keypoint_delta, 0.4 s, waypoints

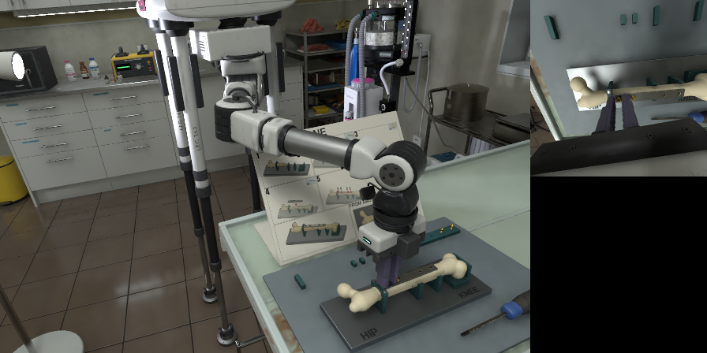R 188 462 484, 0 100 0, 88 0 48, 12. Base. Camera 552, -3 45 89, 100 7 0

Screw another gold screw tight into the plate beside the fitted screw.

R500500500511500506490500494
